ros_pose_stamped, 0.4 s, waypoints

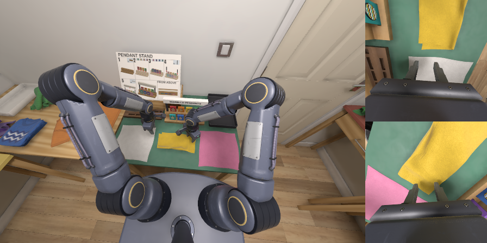R 414 -13 47, -1 0 -100, 75 66 0, 42. L 435 234 83, 0 0 -100, -100 0 0, 39. Base. Head 5 55. Camera 45 7 758, 57 5 -82, 9 -100 0
right_pose: {position: {x: 0.4140, y: -0.0128, z: 0.0474}, orientation: {x: -0.413, y: -0.911, z: 0.001, w: 0.002}}
right_gripper: {position: 0.0416}
left_pose: {position: {x: 0.4348, y: 0.2343, z: 0.0832}, orientation: {x: -0.707, y: 0.707, z: 0.000, w: 0.000}}
left_gripper: {position: 0.0394}
base: {forward: 0.0000, left: 0.0000, turn_left: 0.000}
head: {pan: 0.089, tilt: 0.959}

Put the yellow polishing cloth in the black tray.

right_pose: {position: {x: 0.4252, y: -0.0202, z: 0.0509}, orientation: {x: -0.628, y: -0.778, z: 0.000, w: 0.003}}
left_pose: {position: {x: 0.4392, y: 0.2011, z: 0.0631}, orientation: {x: -0.707, y: 0.708, z: 0.000, w: 0.000}}
base: {forward: -0.0001, left: 0.0000, turn_left: 0.000}
head: {pan: 0.089, tilt: 0.958}
